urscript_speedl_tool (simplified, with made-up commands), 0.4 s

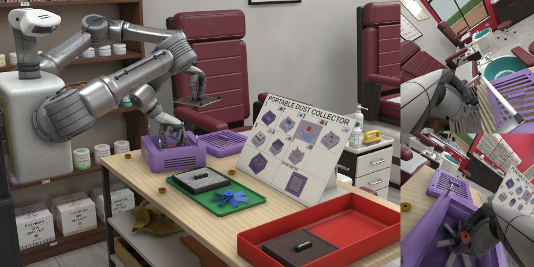R -112 606 1723, 0 100 0, 99 0 12, 23, tips 15 30 134, 25 69 135, 7 68 135, -11 46 60. L -17 465 1956, 0 100 0, -60 0 -80, 7, tips 16 -37 134, 25 -60 135, 6 -59 134, -11 -47 60. Base. Camera 669, 0 31 95, 100 1 0

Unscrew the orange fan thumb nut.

right: speedl(in_tool([0.002, 0.001, 0.000, 0.00, -0.01, 2.07]), a=5)
right: rq_move(186)
right: set_thumb([-0.001, -0.012, 0.000])
right: set_index([0.000, 0.007, 0.000])
right: set_middle([0.000, 0.012, 0.001])
right: set_ring([0.000, 0.000, 0.000])
left: speedl(in_tool([-0.001, 0.000, 0.000, 0.00, 0.00, 0.00]), a=5)
left: rq_move(255)
left: set_thumb([0.000, 0.000, 0.000])
left: set_index([0.000, 0.000, 0.000])
left: set_middle([0.000, 0.000, 0.000])
left: set_ring([0.000, 0.000, 0.000])
set_base([0.000, 0.000, 0.000])
